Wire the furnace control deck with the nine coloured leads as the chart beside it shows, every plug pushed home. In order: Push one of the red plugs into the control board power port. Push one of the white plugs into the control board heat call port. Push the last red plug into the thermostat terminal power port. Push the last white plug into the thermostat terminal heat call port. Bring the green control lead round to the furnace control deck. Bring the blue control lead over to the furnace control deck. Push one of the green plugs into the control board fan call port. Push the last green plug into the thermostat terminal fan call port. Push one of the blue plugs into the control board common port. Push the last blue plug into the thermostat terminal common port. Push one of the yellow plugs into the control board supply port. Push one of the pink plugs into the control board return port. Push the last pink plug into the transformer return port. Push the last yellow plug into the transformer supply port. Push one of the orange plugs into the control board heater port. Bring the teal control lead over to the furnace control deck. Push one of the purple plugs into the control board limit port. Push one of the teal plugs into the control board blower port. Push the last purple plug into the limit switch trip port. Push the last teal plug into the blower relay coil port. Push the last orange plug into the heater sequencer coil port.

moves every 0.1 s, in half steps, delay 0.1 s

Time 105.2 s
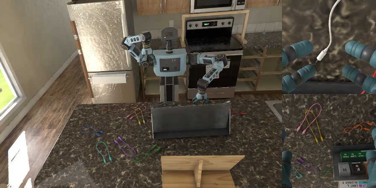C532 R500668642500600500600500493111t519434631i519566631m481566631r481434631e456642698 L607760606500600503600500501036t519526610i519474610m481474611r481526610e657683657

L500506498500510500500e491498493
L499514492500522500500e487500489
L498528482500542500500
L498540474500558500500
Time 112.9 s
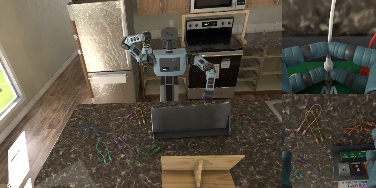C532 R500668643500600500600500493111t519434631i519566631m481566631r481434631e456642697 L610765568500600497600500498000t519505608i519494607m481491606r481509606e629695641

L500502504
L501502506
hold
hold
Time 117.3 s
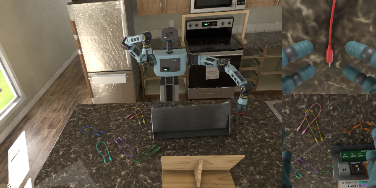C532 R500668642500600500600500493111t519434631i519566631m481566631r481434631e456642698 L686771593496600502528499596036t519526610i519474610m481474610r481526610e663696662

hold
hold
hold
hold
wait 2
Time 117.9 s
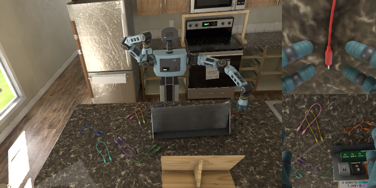C532 R500668642500600500600500493111t519434631i519566631m481566631r481434631e456642698 L687773593497600502527499596036t519526610i519474610m481474610r481526610e663697661

hold
L494496503
hold
hold
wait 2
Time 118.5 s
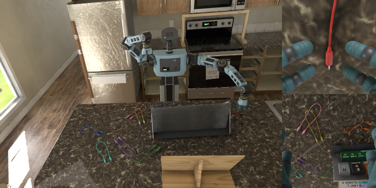C532 R500668642500600500600500493111t519434631i519566631m481566631r481434631e456642698 L687773593497600502527499596036t519526610i519474610m481474610r481526610e663697661

L500518504498500500500t500496499i500504499m500504499r500496499
L500538504
L500552504498502500500
L500552502t500495499i500506499m500505499r500494499
L500544502t500495500m500506500
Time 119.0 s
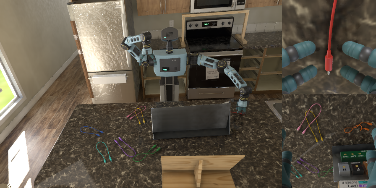C532 R500668642500600500600500493111t519434631i519566631m481566631r481434631e456642698 L687778593496600502528499596029t519522609i519477610m481477610r481523610e662700661

L500532502t500495500i500505500r500495500
L498518502t500495500i500505500m500505500r500495500
Lt500495500i500505500m500504501r500496501
Lt500495500i500505500m500504501r500496501
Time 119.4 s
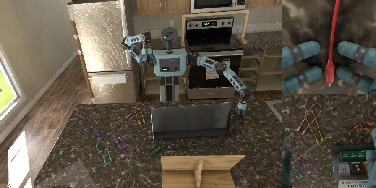C532 R500668642500600500600500493111t519434631i519566631m481566631r481434631e456642698 L687783593497600501528500596018t519517609i519483609m481483608r481517608e660703659

Lt500495500i500505500m500504501r500496501
Lt500495501i500504501m500503502r500497502
L500510504t500496501i500504501m500498502r500502502
Lt500496501i500504501
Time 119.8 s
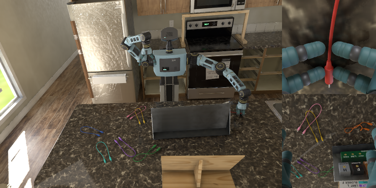C532 R499668642500600500600500493111t519434631i519566631m481566631r481434631e456642697 L687783593497600501528500596005t519510608i519489608m481488607r481512607e660704659

Lt500495500i500504500
Li500504501
Lt500498498i500504497m500503499r500497499
L500510502500500500500t500493494i500512491m500512493r500488493
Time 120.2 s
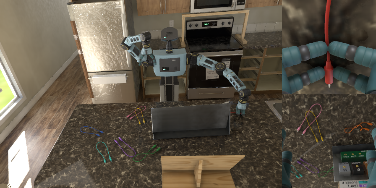C532 R499668642500600500600500493111t519434631i519566631m481566631r481434631e456642697 L687783593497600501528500596000t519506609i519491609m481487608r481513608e660704659

Lt500488489i500519483m500518485r500482485
Lt500487488i500520481m500518484r500481484
Li500518483m500517485r500482485
L500506504t500489490i500517484m500517486r500483486
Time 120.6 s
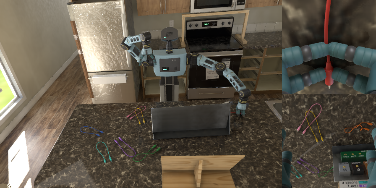C532 R500668642500600500600500493111t519434631i519566631m481566631r481434631e456642697 L687783593497600501528500596000t519505607i519494607m481490605r481510605e660704659

hold
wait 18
L498498504
L492486503
L478464502500502502500
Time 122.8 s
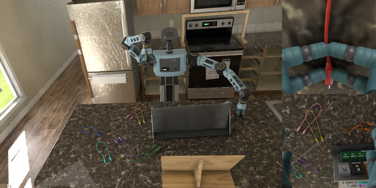C532 R500668642500600500600500493111t519434631i519566631m481566631r481434631e456642697 L687783593497600501528500596000t519505606i519494606m481490606r481510605e660703659

L458440502500506502500
L430418502500518500500
L404408503500530500500r500483485
L382406503500546500500
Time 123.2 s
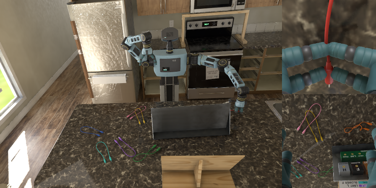C532 R500668642500600500600500493111t519434631i519566631m481566631r481434631e456642698 L680775592497600501533500594000t519505607i519494606m481490606r481510606e664697663

L370408504500560500500e507448515
L364412505500568500500
L362412503500574500500
L360414503500576500500
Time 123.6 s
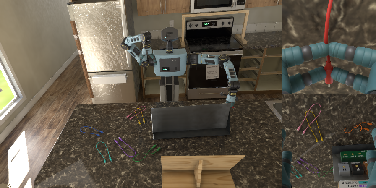C532 R500668641500600500600500493111t519434631i519566631m481566631r481434631e456642697 L660760592498600501561501579000t519505607i519494606m481490606r481510606e667689667

L360412503500578500500
L359414501500578500500
L361414499500576500500
L365418494500576500500t500489491m500518485
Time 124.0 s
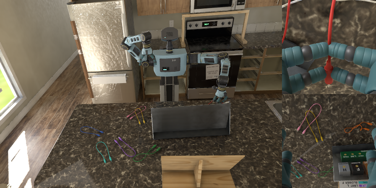C532 R500668642500600500600500493111t519434631i519566631m481566631r481434631e456642697 L638747592499600501588500547000t519504606i519495606m481490606r481510606e664683665

L374426488498572500500e442462455
L391444470498560500500
L413464452498548502500
L444488435500530502500m500518484r500482485
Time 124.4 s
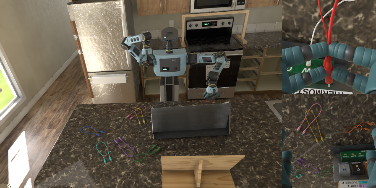C532 R500668642500600500600500493111t519434631i519566631m481566631r481434631e456642698 L619736589500600500599500511000t519504606i519495606m481490607r481510606e656677658

L469506431500518500500
L487512441
L496512460i500517484r500482484
L500506480
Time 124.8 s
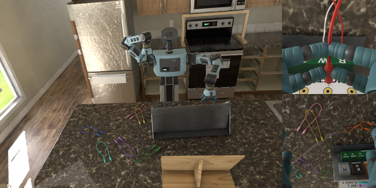C532 R500668641500600500600500493111t519434631i519566631m481566631r481434631e456642698 L613736578500600502600500500000t519504606i519495606m481490607r481510607e644678650

L501502492
hold
hold
hold
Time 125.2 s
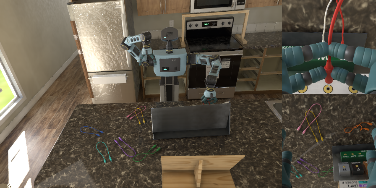C532 R500668642500600500600500493111t519434631i519566631m481566631r481434631e456642698 L613737576500600501600500500000t519504606i519495607m481490607r481510607e641679648

hold
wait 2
L502498504
hold
L502500504
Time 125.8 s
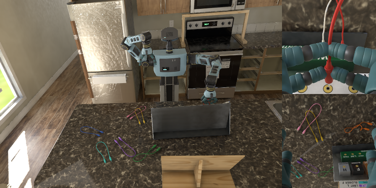C532 R500668642500600500600500493111t519434631i519566631m481566631r481434631e456642698 L613737576500600501600500500000t519504606i519495607m481490607r481510607e641679648

hold
hold
hold
L498496498502500500500
L497496492504502502500
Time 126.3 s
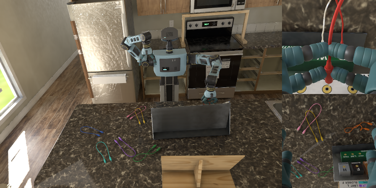C532 R500668642500600500600500493111t519434631i519566631m481566631r481434631e456642698 L614737576500600501600500500000t519504606i519495607m481490607r481510607e642679648

L495498488
L497504486
L497508486
L501508486
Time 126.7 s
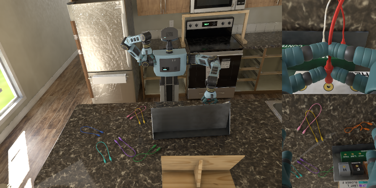C532 R500668641500600500600500493111t519434631i519566631m481566631r481434631e456642698 L613737574499600503600501500000t519504606i519495607m481490607r481510607e638680646

L499504488
L501500488
L501498488
L501498484
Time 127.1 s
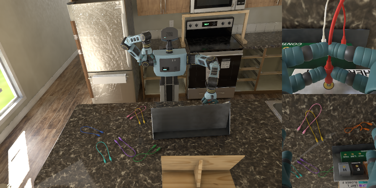C532 R500668642500600500600500493111t519434631i519566631m481566631r481434631e456642698 L613738572499600503600501500000t519504606i519495607m481490607r481510607e635682645

L500500482
L500500482
L500500480
L500502480m500516485r500483485
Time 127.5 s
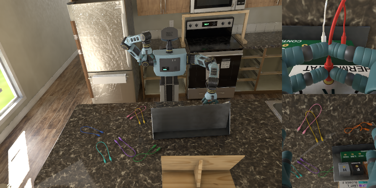C532 R500668642500600500600500493111t519434631i519566631m481566631r481434631e456642697 L613737570499600502600501500000t519504606i519495607m481491606r481509607e632683643

hold
Lt500488491
L501504494
L502504500m500517484
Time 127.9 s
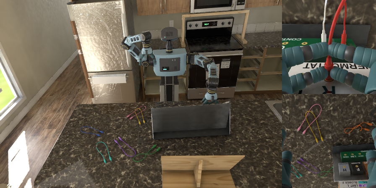C532 R500668643500600500600500493111t519434631i519566631m481566631r481434631e456642697 L613737569499600502600501500000t519504607i519494607m481491607r481509607e628684642

L502504504t500488490i500518483
L501504506r500482484
L501502506
L501502506
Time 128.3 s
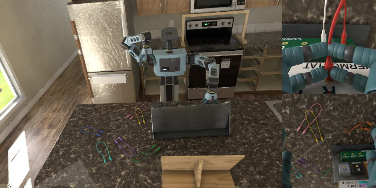C532 R500668641500600500600500493111t519434631i519566631m481566631r481434631e456642697 L613737569499600502600501500000t519504607i519494607m481491607r481509607e631683643

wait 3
L500498504500500500500
hold
Lr500482483
hold
